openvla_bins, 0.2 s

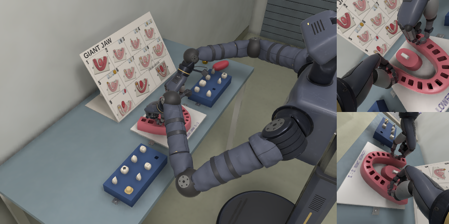R 36 -46 1451, 0 73 68, -73 47 -50, 5, tips 14 32 124, 16 61 126, 6 44 71, -10 40 63, -21 39 57. L -43 39 1358, 0 74 67, 61 53 -58, 4, tips 16 -33 124, 16 -61 125, 6 -44 71, -10 -41 62, -21 -40 56. Base. Camera 1020, 1 -74 -68

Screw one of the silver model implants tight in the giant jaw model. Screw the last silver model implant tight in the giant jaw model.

129 128 128 128 174 171 0 128 131 126 128 124 126 128 128 127 128 128 127 128 128 127 128 128 128 127 173 171 0 128 128 128 128 128 128 128 128 127 128 128 127 127 128 128 128 128 128
